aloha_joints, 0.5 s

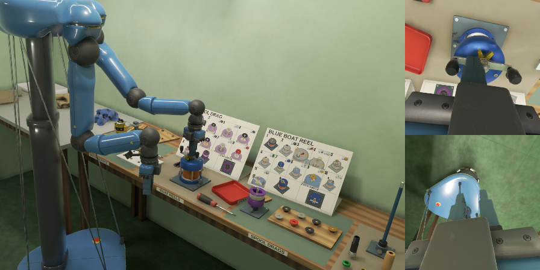R joints 34 -9 121 0 -112 -14, 319 -379 128, 0 0 -100, -35 -94 0, 24. L joints -36 39 61 1 -100 -103, 543 -128 167, -2 0 -100, -65 76 1, 0. Torso joints 749. Base. Camera 206 -1620 862, 23 90 -36, 97 -21 8
[-0.633, 0.682, 1.056, 0.014, -1.747, -1.802, 0.00, 0.599, -0.158, 2.111, -0.001, -1.955, -0.238, 0.25, 0.749, 0.000, 0.000, 0.000]

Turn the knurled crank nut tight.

[-0.615, 0.641, 1.131, 0.038, -1.809, -1.808, 0.05, 0.596, -0.169, 2.128, -0.002, -1.956, -0.235, 0.25, 0.749, 0.000, 0.000, -0.001]
